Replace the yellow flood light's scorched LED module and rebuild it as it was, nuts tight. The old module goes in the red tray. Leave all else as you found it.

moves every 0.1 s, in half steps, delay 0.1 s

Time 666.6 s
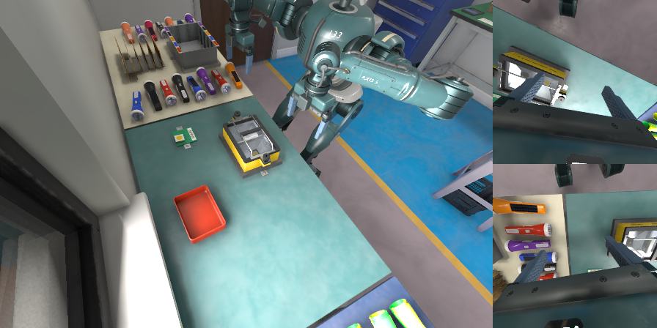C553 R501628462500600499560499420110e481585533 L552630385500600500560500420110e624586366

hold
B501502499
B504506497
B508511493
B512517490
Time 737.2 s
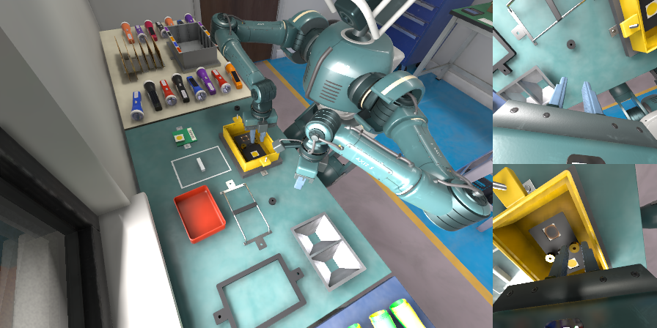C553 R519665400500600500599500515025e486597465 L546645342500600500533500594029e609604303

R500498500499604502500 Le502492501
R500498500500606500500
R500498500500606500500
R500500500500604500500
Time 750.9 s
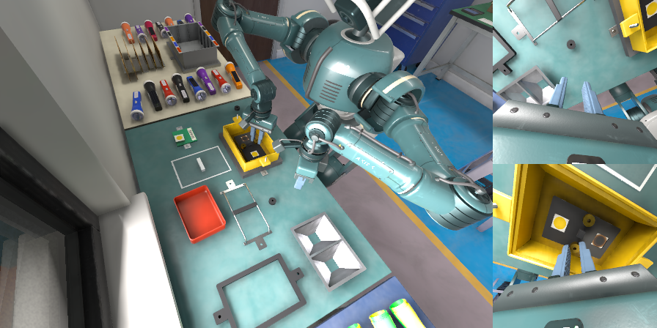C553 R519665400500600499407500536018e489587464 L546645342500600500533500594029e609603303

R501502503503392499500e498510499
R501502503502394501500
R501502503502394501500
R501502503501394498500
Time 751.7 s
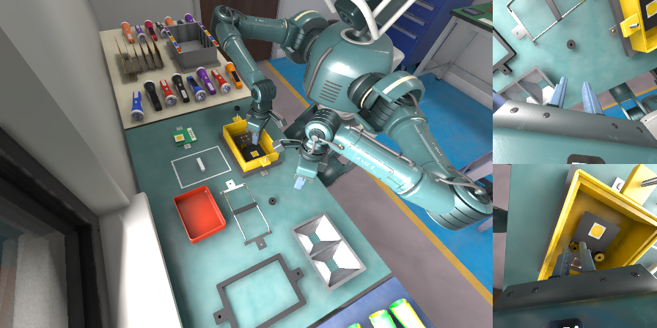C553 R519665400500600499464499407018e487592465 L546645342500600500533500594029e609603303

R502500501503394499500
R502500501503394499500
R502500501503394499500
R502500501502396501500e501502498
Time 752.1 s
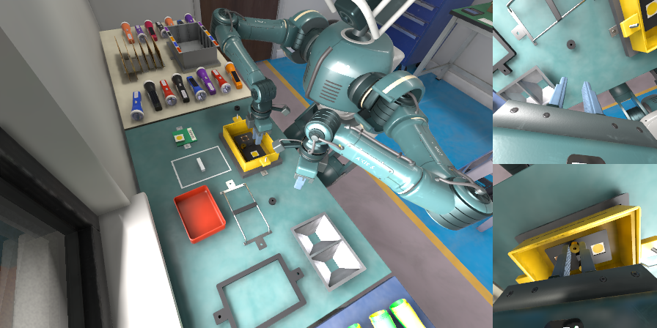C553 R519665400500600499541499409018e487594465 L546645342500600500533500594029e609602303

R502500501502396501500
R502500501503394499500
R500500500503394499500
R502500501500394500500
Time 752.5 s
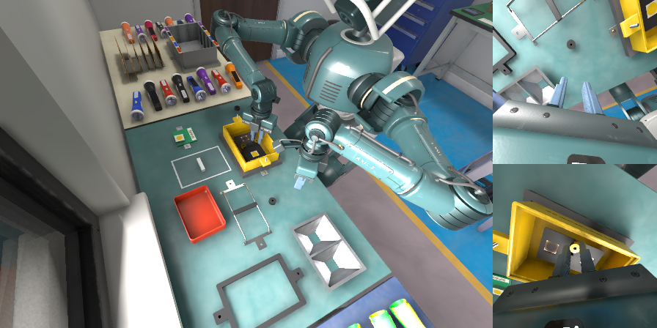C553 R519665400500600500593500464018e487595465 L546645342500600500533500594029e609603303

R502500501500402500500e500500500
R502500501501438498500
R502500501501476498500
hold
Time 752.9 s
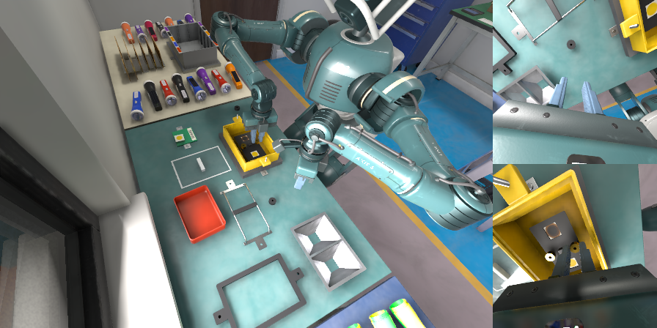C553 R519665400500600500596500528018e486596465 L546645342500600500533500594029e609603303

hold
hold
R502496501
R502494501
R502494501
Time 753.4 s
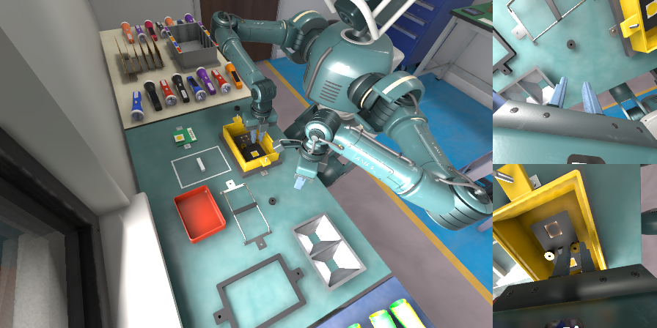C553 R519665400500600500595500530018e486596466 L546645342500600500533500594029e609603303

hold
hold
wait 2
R498498499
R498494499
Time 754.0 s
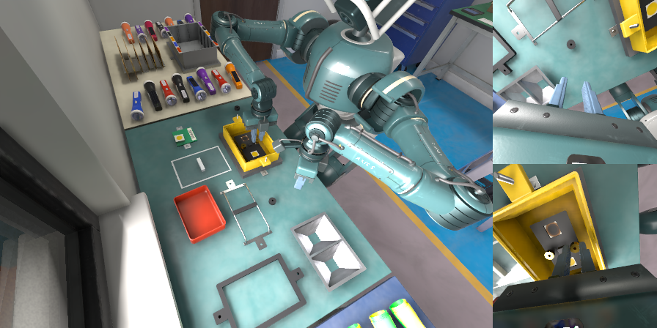C553 R519664400500600500595500530018e486596466 L546645342500600500533500594029e609603303

hold
hold
hold
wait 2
R503476499500506500500
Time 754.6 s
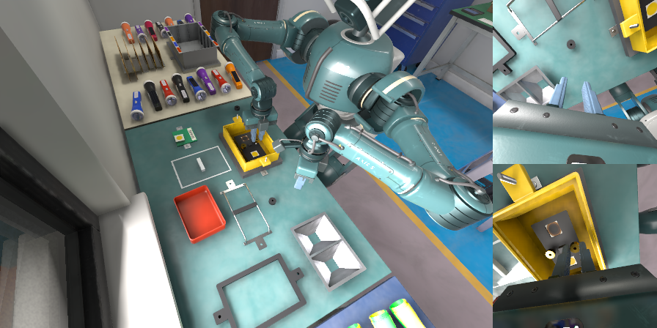C553 R519664400500600500596500530018e486596466 L546645342500600500533500594029e609603303

R499450502500512500500 L498500504
R486430511500514500500 L484502524500506500500
R469424523500514500500 L464504547500512500500
R448444539500520500500 L447506570500516500500
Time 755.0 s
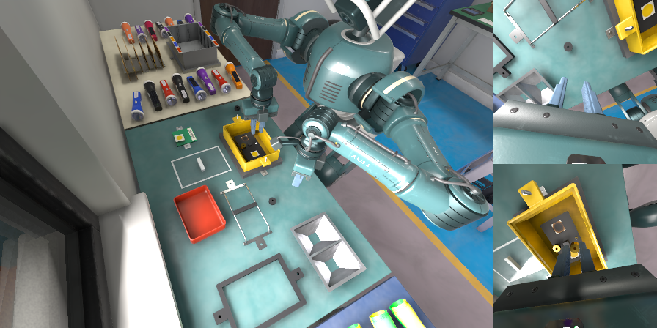C553 R517652402500600499598500522018e487591468 L543645345500600500536500593029e607603304

R433472552502526501500 L438508583500518500500
R424490557502532501500 L433510590500520500500
R423498559500534500500e499500577 L433510590500520500500
R423500559500536500500 L434510591500520500500
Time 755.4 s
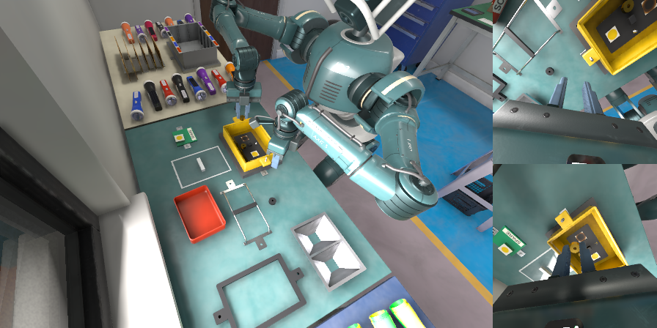C553 R503646413500600500600500501018e486589483 L530647363500600500549500587029e584602308

R423500559500538500500 L434510591500520500500
R424502557500538500500 L433512590502520501500e406496566
R425504559502538501500 L434516588501520503500
R426514558502536501500 L441532581499520502500
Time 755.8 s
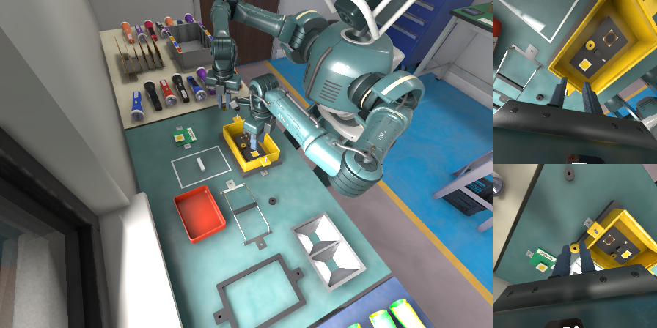C553 R487647425501600500596499473018e486590498 L516649383501600500561500579029e562602320

R428532554500534500500 L451552565500516500500
R441562545500528500500e504528533 L471558537502508501500
R458584531499520502500e501530521 L490552511
R479588516501512503500 L498530499
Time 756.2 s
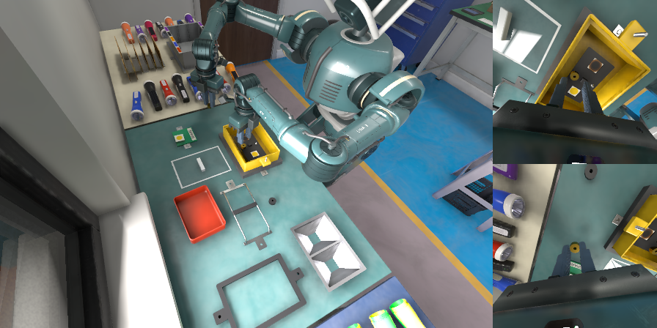C553 R473656436501600500588499452018e488595508 L507659395501600500568500573029e550606332

R493580505
R500558500 L501500498
R500534500
R500514500
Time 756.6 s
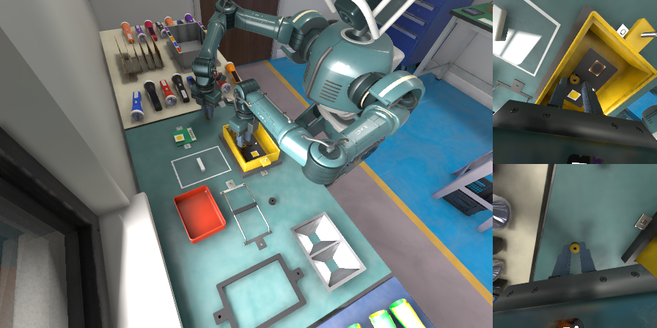C553 R471671437500600500586500449018e487601508 L507662394500600500568500573029e550608332

hold
hold
L497504501500508500500
L497508501500514500500
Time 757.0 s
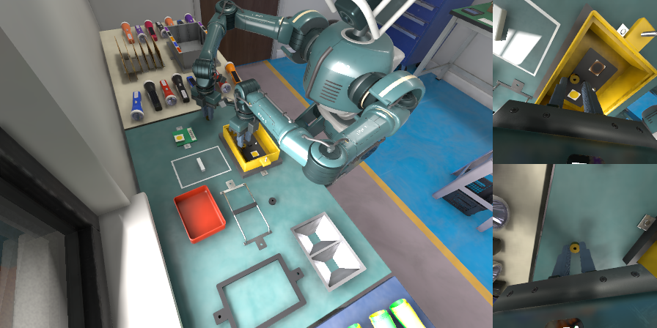C553 R471672437500600500586500449018e487602508 L507662394500600500568500573029e550608332

L499512502500514500500
L499512502500514500500
L499514502
R500500500 L500516500
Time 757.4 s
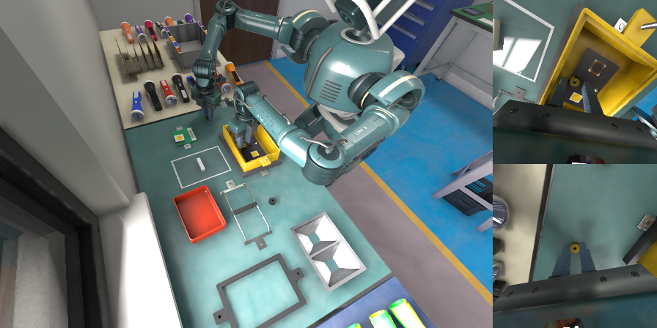C553 R471672437500600500586500449018e487602508 L507664395500600500576500565029e550609332

R500498500 L500512500
hold
hold
R501500498500500500512 L500498500500500500470
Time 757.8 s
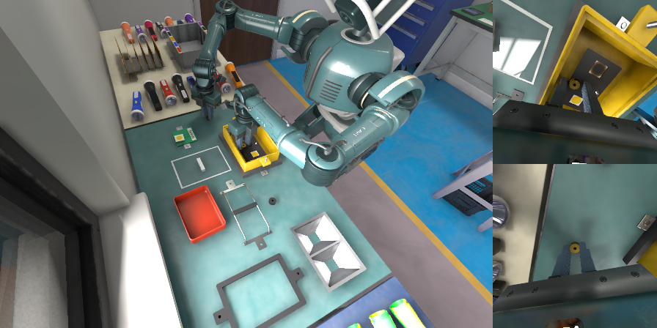C553 R471672437500600500586500449018e487602508 L507666395500600500576500565029e550610332

hold
L500500500
hold
R500496500 L500500500500494500500
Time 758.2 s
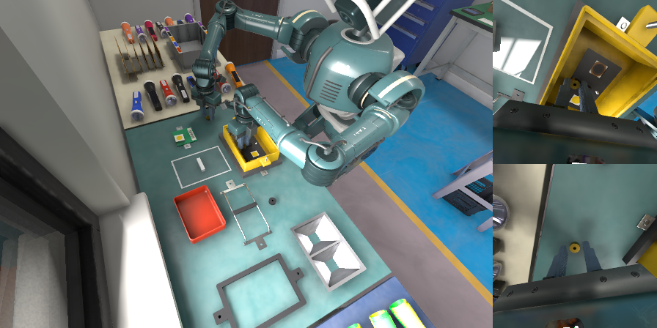C553 R471672437500600500586500449030e487602508 L507666394500600500576500565018e550610332

R500478500 L500500500500458500500
R499458497 L500500500500416500500e500500500
R489444486500508500500 L500500500500396500500
R478442472500518500517 L500500500500394500500
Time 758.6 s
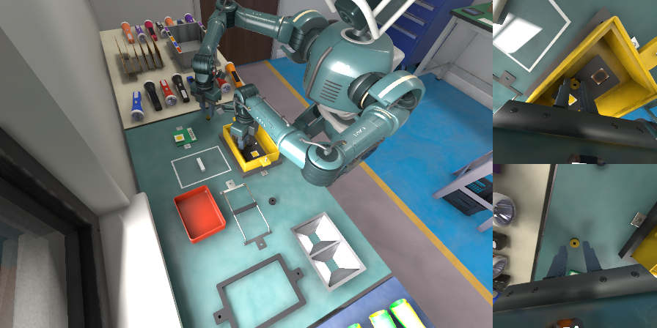C553 R470666437500600500585500448030e487600508 L507666394500600500543500590018e550611332

R466458455500528500500 L502500501499394502500e500502500
R458478444500534500500 L502500501499394502500
R454492438500536500500 L502500501500394500500
R456498439499536502500e492494429 L501500503500394500500e496498503
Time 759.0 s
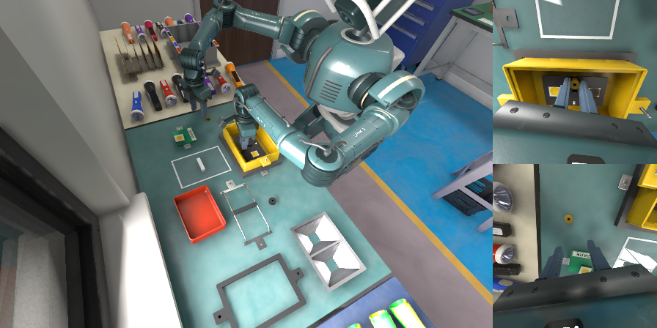C553 R463658426500600500572500431047e485597499 L507666394500600500467500594018e550611332

R455500441499536502500 L501500503502394501500
R455502441499536502500 L501500503502394501500
R455512441499536502500 L501500503502394501500
R458520444499534502500 L501500503502394501500e500500500
